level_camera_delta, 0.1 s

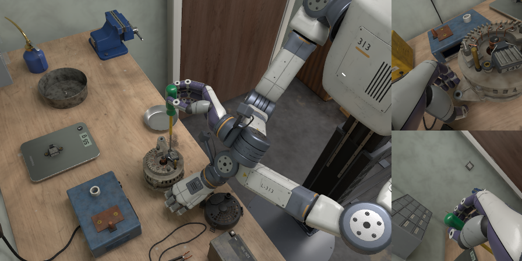R -22 551 565, -99 3 16, 15 -9 98, 19, tips 16 33 123, 21 67 125, 4 67 124, -13 66 123, -28 64 109. L 8 862 470, -14 96 24, 86 0 51, 44, tips 15 -17 124, 21 -76 125, 4 -76 125, -12 -76 122, -28 -79 109. Base. Camera 914, 5 77 64, 100 -6 0

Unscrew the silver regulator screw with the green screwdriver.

R501499502500500500485t500525489i500485496m500491497r500495499 L500500500500500500499t500500500m500499500r500500500l500500500 B500500500
